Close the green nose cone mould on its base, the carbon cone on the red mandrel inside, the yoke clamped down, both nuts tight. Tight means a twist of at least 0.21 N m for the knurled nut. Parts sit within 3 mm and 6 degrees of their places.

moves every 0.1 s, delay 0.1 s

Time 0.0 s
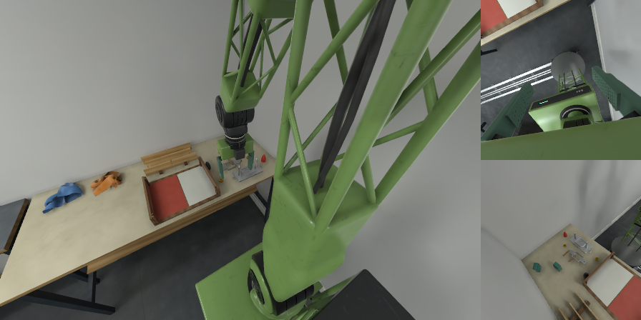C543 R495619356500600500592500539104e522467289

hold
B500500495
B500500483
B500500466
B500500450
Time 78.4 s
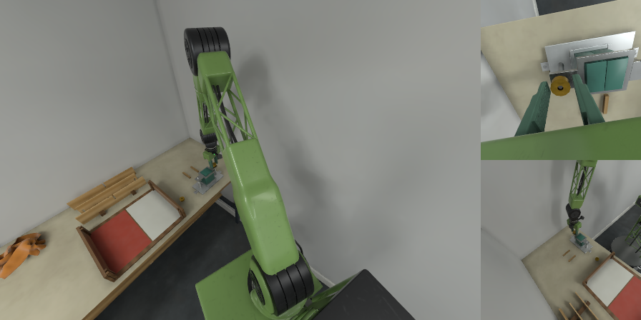C543 R455700443500600500460500408038e473530402

R500500500500459500500
R500500500500459500500
R500500500500458500500
R500500500500458500500
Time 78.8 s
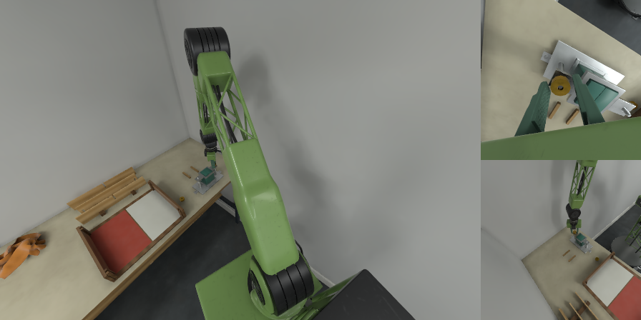C543 R455700443500600500521500402038e473530402

R500500500500459500500
R500500500500459500500
R500500500500458500500
R500499500500458500500
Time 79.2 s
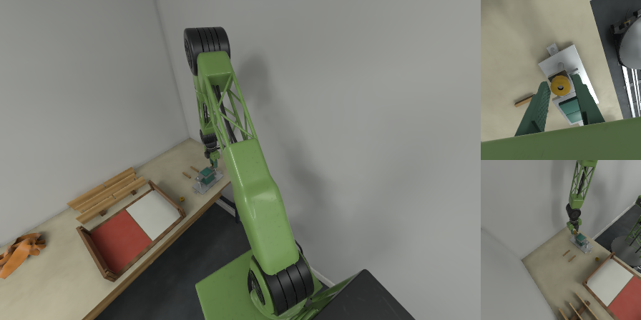C543 R455700443500600500574500433038e473530402

R500499500499459500500
R500500500499459500500
R500501500500458500500
R500500500500458500500
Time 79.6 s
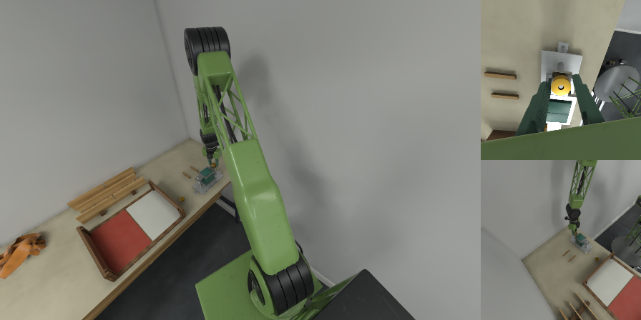C543 R455700443500600500599500488038e473530402

R500500500500459500500
R500500500500459500500
R501500500500458500500
R500500500500458500500
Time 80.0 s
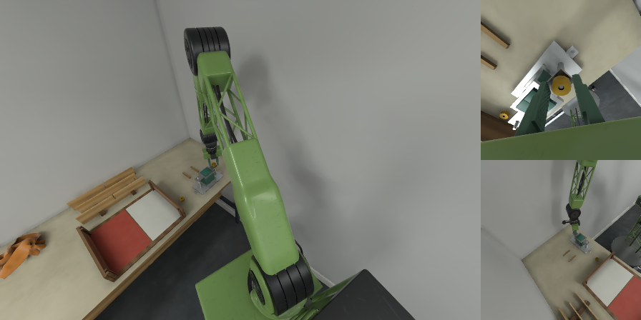C543 R455700443500600500588500548038e473530402

R500500500500459500500
R500500500500459500500
R500500500500458500500
R500500500500458500500
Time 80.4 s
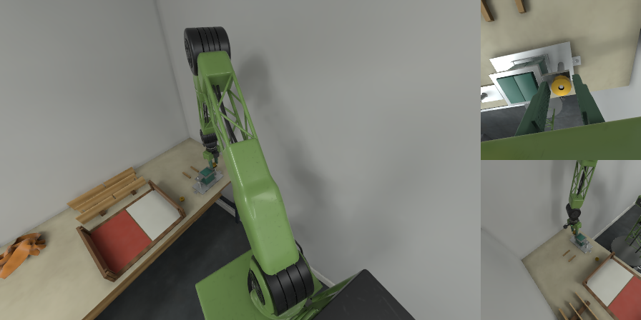C543 R455700443500600500543500590038e473530402

R500500500500459500500
R500500500500459500500
R500500500500458500500
R500500500500458500500
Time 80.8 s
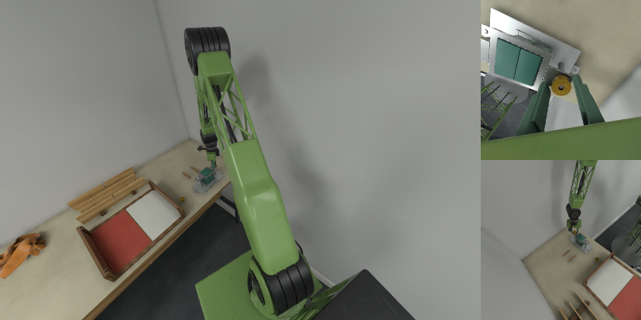C543 R455700443500600500483500598038e473530402

R500500500500459500500
R500500500500459500500
R500500500500458500500
R500500500500458500500
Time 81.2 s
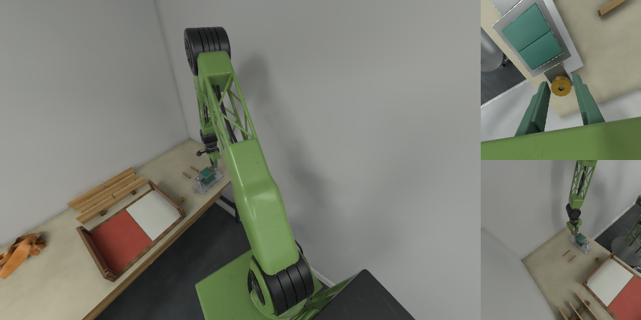C543 R455700443500600500429500570038e473530402

R500500500500459500500
R500500500500459500500
R500500500500458500500
R500500500500459500483
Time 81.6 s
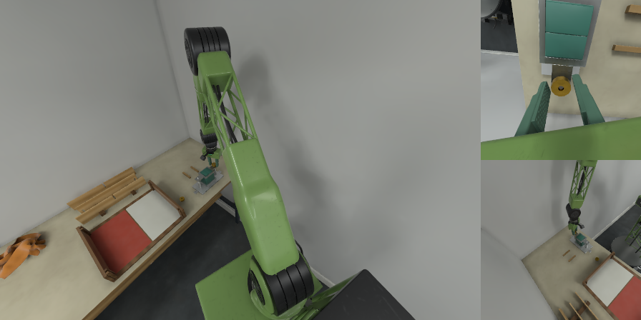C543 R455700443500600500403500523038e473530402

R500500500500470500500
R500500500500483500500
R500500500500493500500
hold
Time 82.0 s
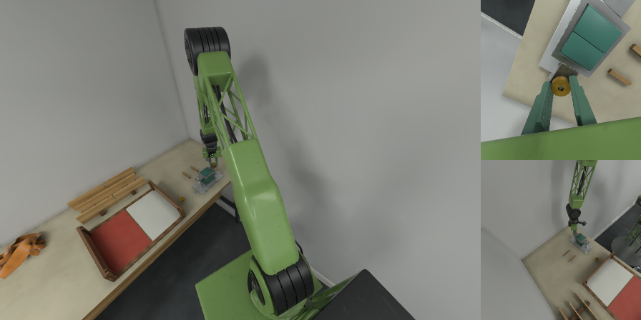C543 R455700443500600500401500485027e473530402

hold
R500499500500517500490
R500500500500534500500
R500500500500540500500
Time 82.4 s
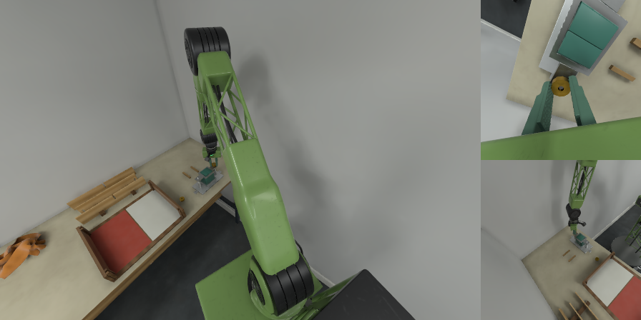C543 R455700443500600500400500509027e473530402

R500500500500540500500
R500499500500541500500
R500499500500541500500
R500499500500540500500
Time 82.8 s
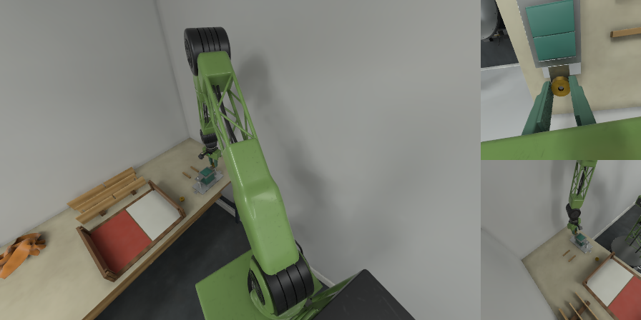C543 R455700443500600500423500564027e473530402

R500499500500540500500
R500499500500541500500
R501499500500541500500
R501499500500540500500
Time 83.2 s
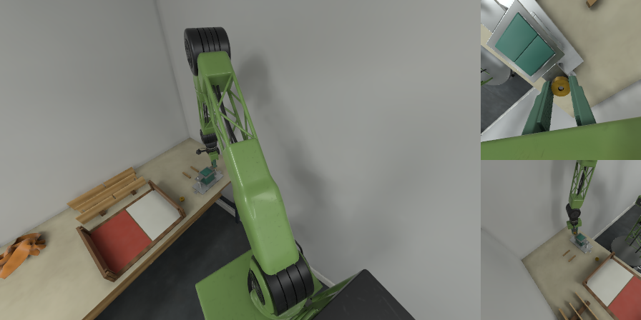C543 R455700443500600500473500596027e473531402

R501499500500540500500
R501499500500541500500
R501499499500541500500
R501499499500540500500
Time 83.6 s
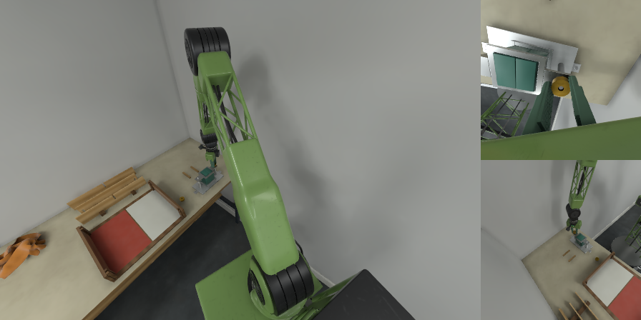C543 R455700443500600500533500595027e473531402

R501499499500540500500
R501499499500541500500
R501499499500541500500
R501499499500540500500
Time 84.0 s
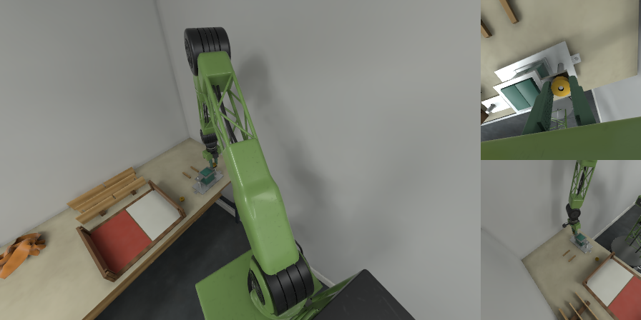C544 R455700443500600500581500559027e473531402

R501499499500540500500
R500499499500541500500
R500499499500541500500
R500499499500540500500
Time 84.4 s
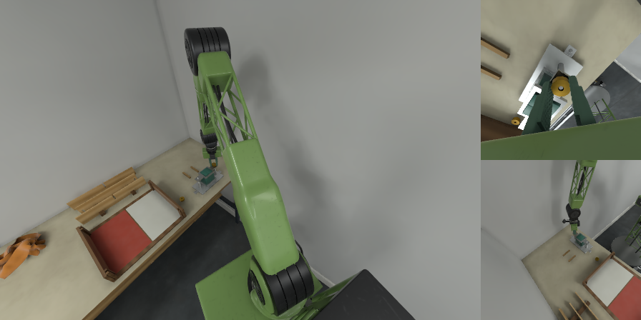C543 R455700443500600500600500503027e473531402

R500499499500540500500
R500499499500540500500
R500499499500541500500
R500499499500541500500
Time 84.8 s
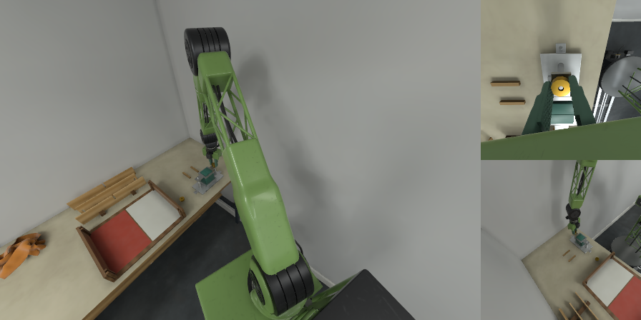C543 R455701443500600500584500446027e473531402

R500499499500540500500
R500499499500540500500
R499499499500541500500
R499499499500541500500
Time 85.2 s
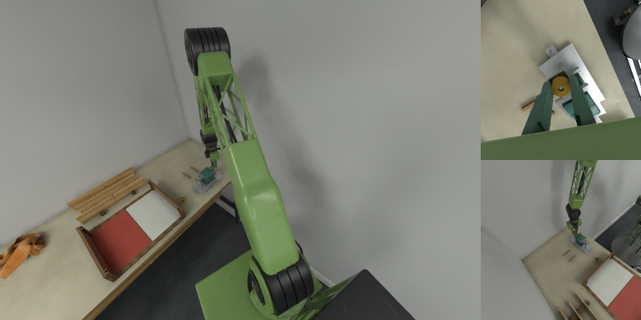C543 R455701443500600500538500408027e473531402

R499499499500540500500
R499499499500540500500
R499499500500540500500
R499500500500540500500
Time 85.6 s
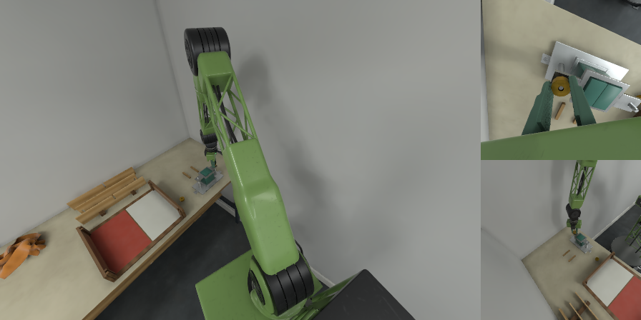C543 R455701443500600500479500402027e473531402

R499499500500541500500
R499499500500541500500
R499499500500536500515
R499499500500523500511
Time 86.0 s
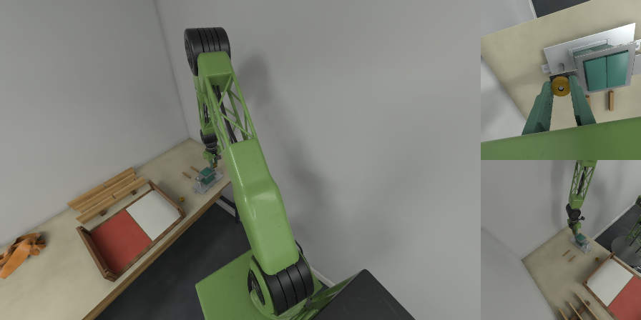C543 R455701443500600500433500426027e473531402

R499499500500511500500
R500500500500501500500
R500501500500491500500
R500500500500476500500
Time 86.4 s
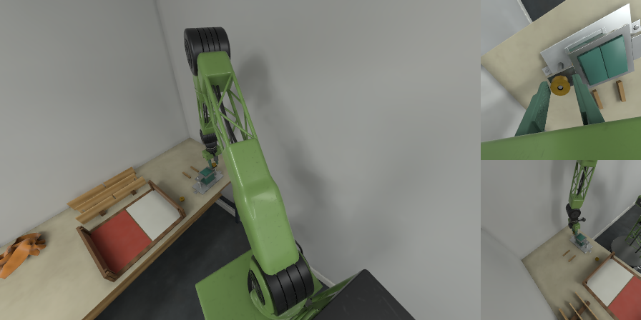C543 R455700443500600500426500433038e473531402

R500500500500464500500
R500500500500459500500
R500500500500458500500
R500500500500458500500
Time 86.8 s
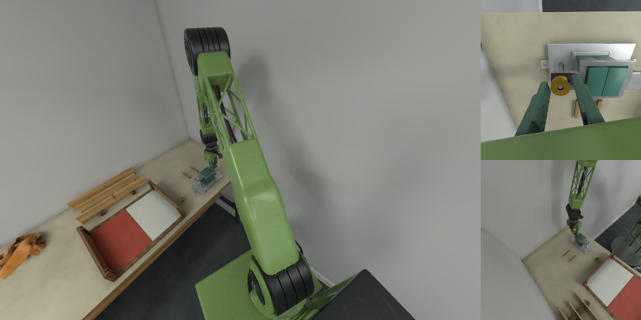C543 R455700443500600500475500403038e473531402

R501500500500458500500
R500500500500458500500
R500500500500459500500
R500500500500459500500
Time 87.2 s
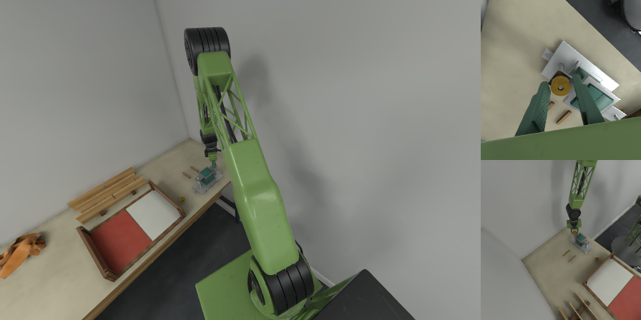C543 R455700443500600500536500407038e473531402

R500500500500458500500
R500500500500458500500
R500500500500459500500
R500500500499459500500
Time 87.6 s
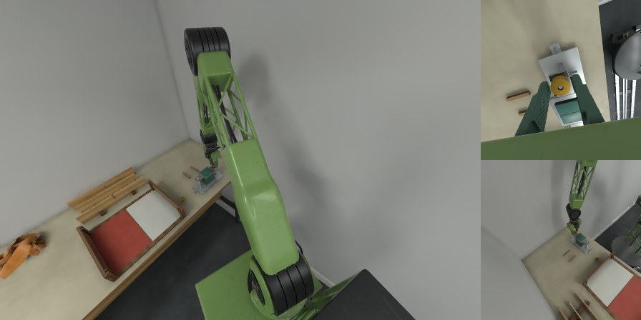C543 R455700443500600500583500445038e473531402

R500500500499458500500
R500500500500458500500
R500500500500459500500
R500500500500459500500
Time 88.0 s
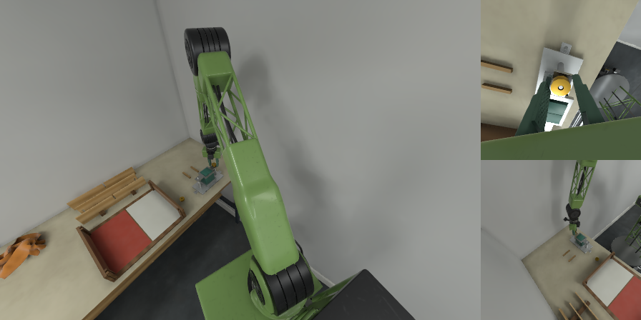C543 R455700443500600500600500504038e473531402

R500500500500458500500
R500500500500458500500
R500500500500459500500
R500500500500459500500
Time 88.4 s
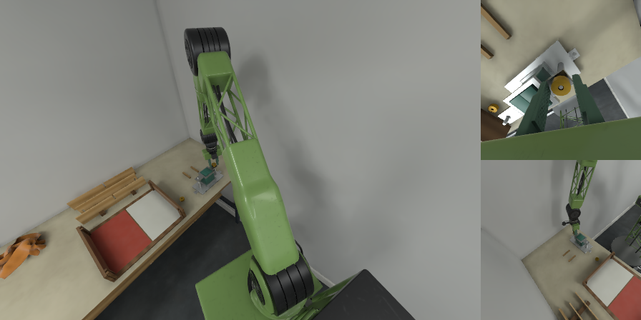C543 R455700443500600500584500555038e473531402

R500500500500458500500
R500500500500458500500
R500500500500459500500
R500500500500459500500
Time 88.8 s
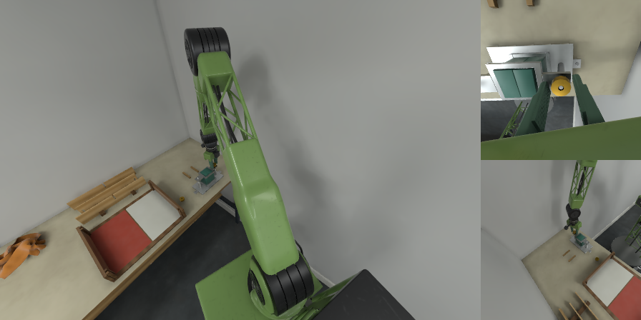C543 R455700443500600500529500596038e473531402

R500500500500458500500
R500500500500458500500
R500500500500459500500
R500500500500459500500
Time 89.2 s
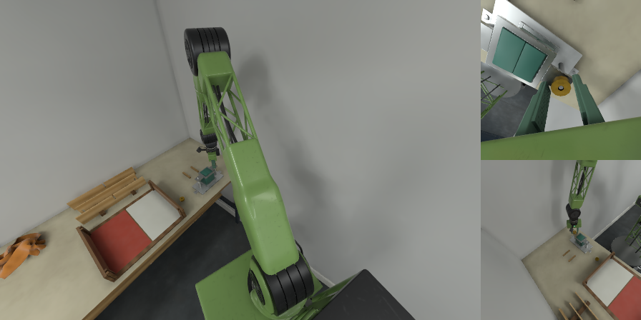C543 R455700443500600500468500595038e473531402

R500500500500458500500
R500500500500458500500
R500500500500459500500
R500500500500459500500
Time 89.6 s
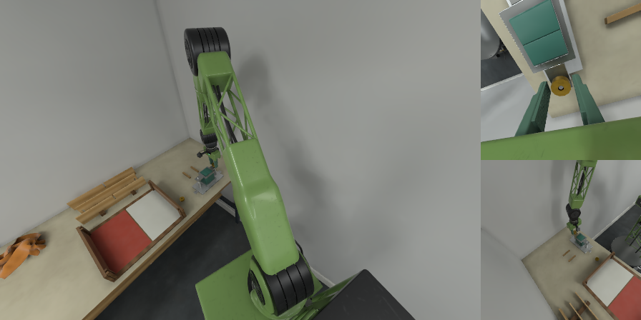C543 R455700443500600500419500558038e473531402

R500500500500458500500
R500500500500458500500
R500500500500460500462
R500500500500470500500
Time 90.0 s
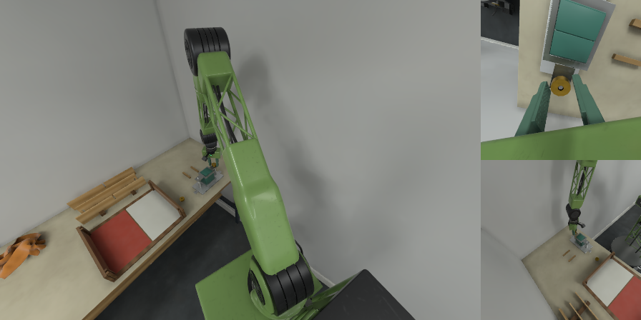C543 R455701443500600500400500501036e473531402

R500500500500483500500
R500500500500493500500
hold
hold
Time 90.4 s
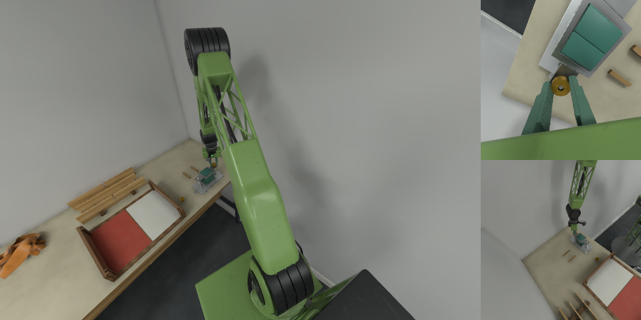C543 R455701443500600500401500485027e473531402

R500500500500517500500
R500500500500534500500
R500500500500540500500
R500500500500540500500
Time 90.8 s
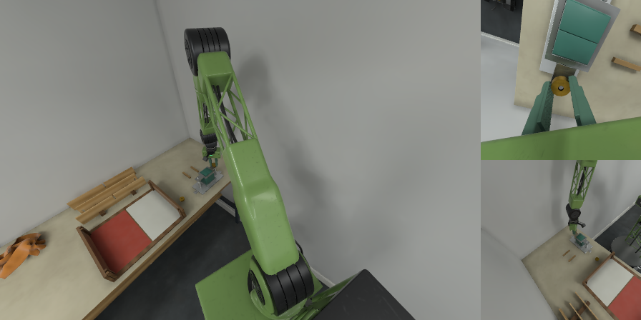C543 R455701443500600500403500524027e473531402

R500500500500541500500
R500500500500541500500
R500500500500541500500
R500500500500541500500
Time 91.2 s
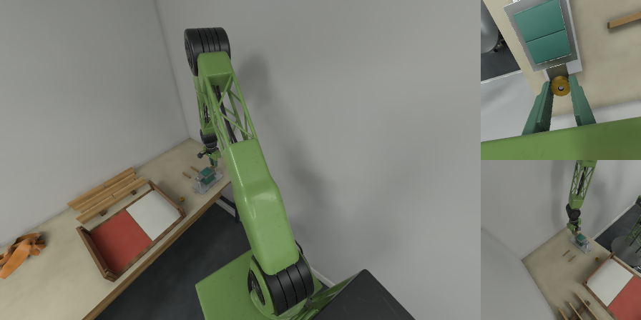C543 R455701443500600500428500570027e473531402

R500500500500540500500
R500500500500540500500
R500500500500541500500
R500500500500541500500
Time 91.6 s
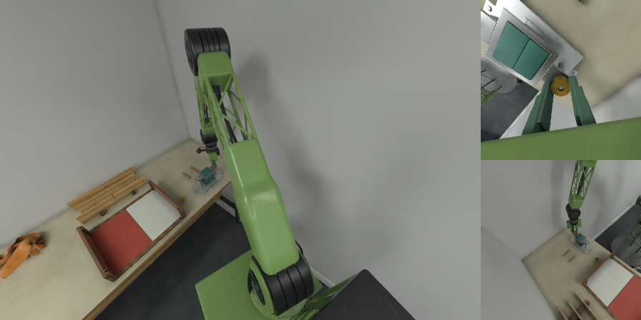C543 R455701443500600500481500598027e473531402

R500500500500541500500
R500500500500540500500
R500500500500540500500
R500500500500538500500
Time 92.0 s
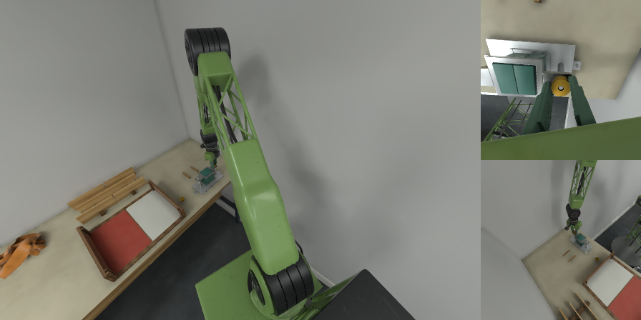C543 R455701443500600500547500588027e473531402

R500500500500533500500
R500500499500528500500
R500500499500526500500
R500500499500526500500
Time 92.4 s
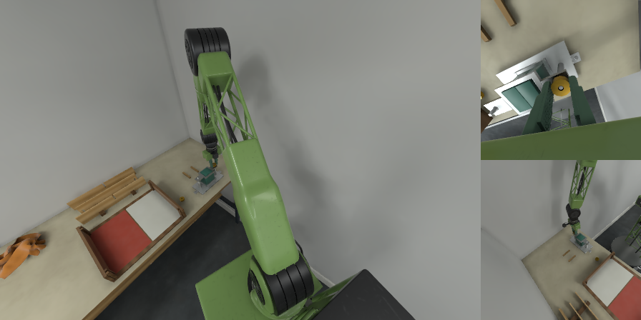C543 R455701443500600500580500559027e473531402

R500500499500526500500
R500500499500526500500
R500500499500526500500
R500500499500526500500
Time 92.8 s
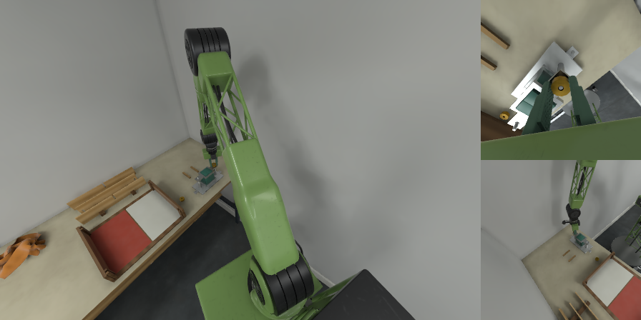C543 R455701443500600500597500524027e473531402

R500500499500526499500
R500500499500526499500
R500500499500526500500
R500500499500527500500
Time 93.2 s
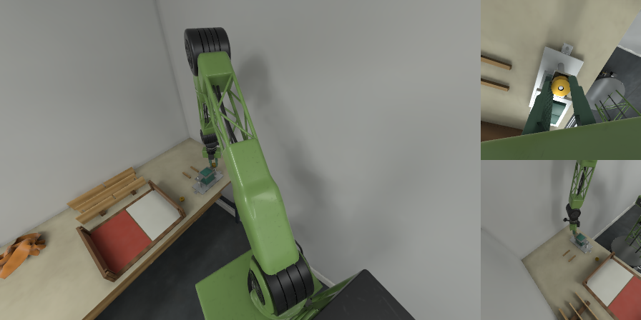C543 R455701443500600500599500486027e473531402

R500500499500527500500
R500500499500524500500
R500500500500495500500
hold
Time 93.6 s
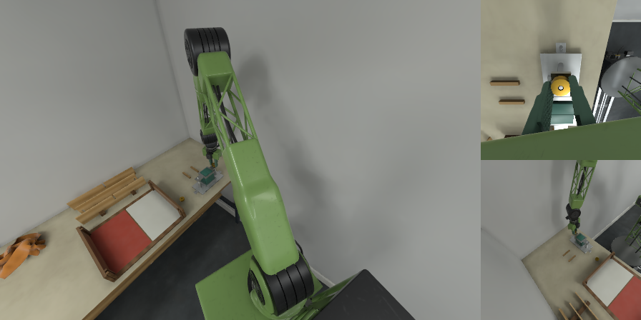C543 R455701443500600500594500466027e473531402

hold
hold
hold
R500500500500506500500
R500499500500514500500
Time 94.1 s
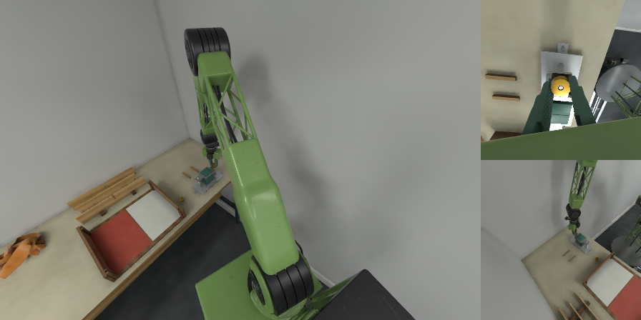C543 R455701443500600500595500468027e473531402

R500499500500519500500
R500499500500520500500
R500499500500517500500
R500499500500513500500
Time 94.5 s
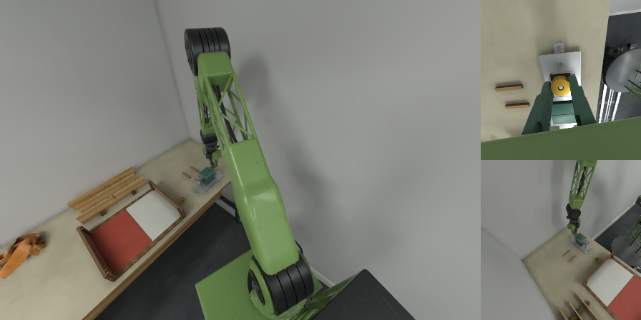C543 R455701443500600500585500447027e473531402

R500499500500510500500
R500499500500507500500
hold
hold
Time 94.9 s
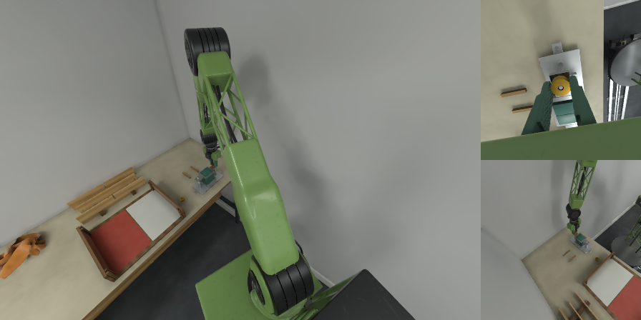C543 R455701443500600500581500441027e473531402

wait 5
R500499500500502500515
R500499500500502500512
hold
hold
hold
hold
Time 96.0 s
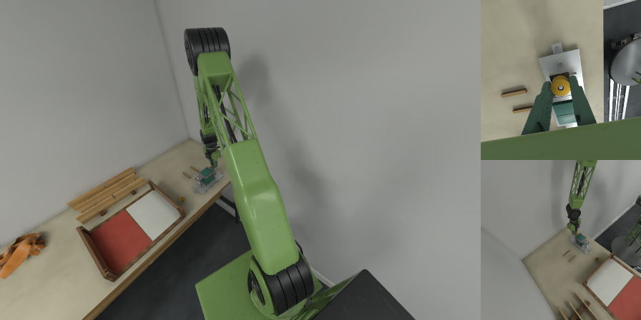C543 R455701443500600500580500440031e473531402

hold
hold
R500493499500497500500
R499480499501492500500
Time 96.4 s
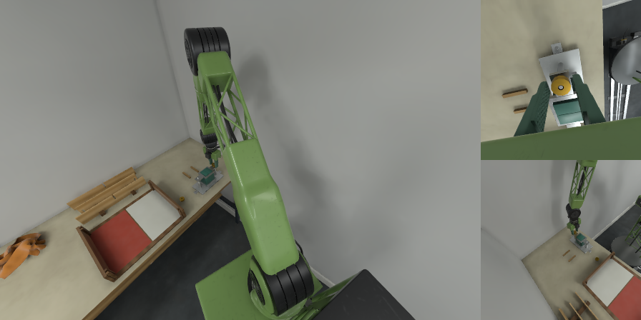C544 R455700443500600500580500441039e473530401

R494473494502484501500
R487477487502475501500
R481485482502469500500
R479491478501467499500
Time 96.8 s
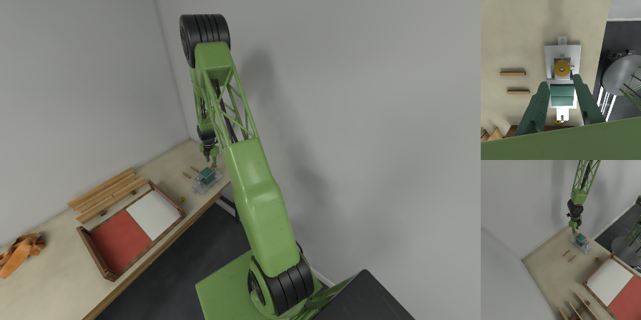C543 R451691440499600503594502465039e473523395

R479495477501467499500
R479499477501467500500
R479501476501467499500
R479501477500468499500
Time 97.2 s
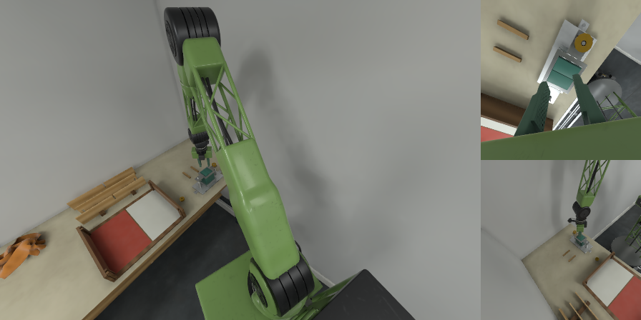C543 R441689428498600504598501520039e464519387

R478502477500468499507
R479503477500467499500
R479503477501467499500
R479503477501467499500
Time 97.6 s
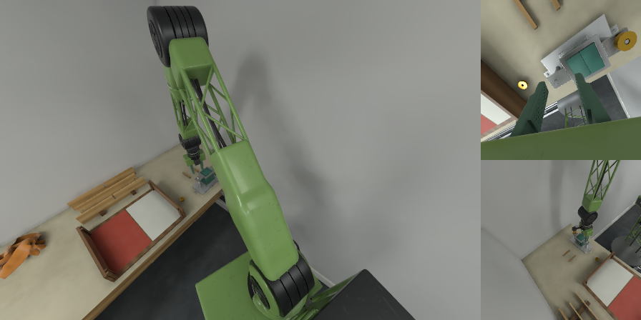C543 R432690419498600504577499564046e457519381

R479504477500467499500
R479505477500467499500
R479507477501468500500
R480508477501468500500
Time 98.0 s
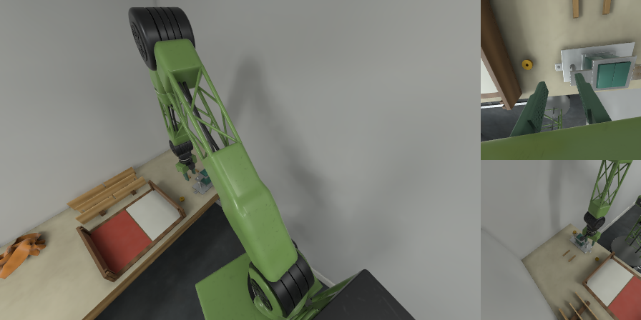C543 R423692409497600504538497592046e448520376

R480511478500467499500
R481514479500467498500
R482517480500467498500
R484519481500467499500
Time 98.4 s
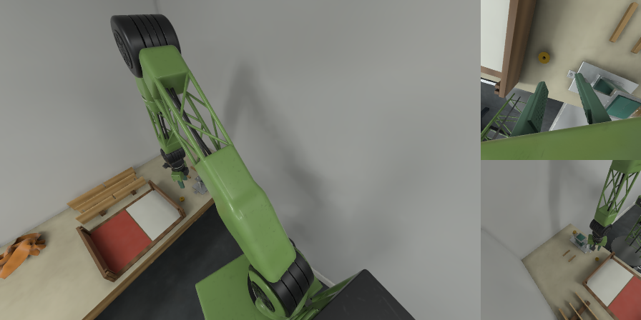C543 R416697400498600503496497600046e441523374

R486524484499468499500
R489528488499468498500
R492530491499469498500
R496529494499472499500
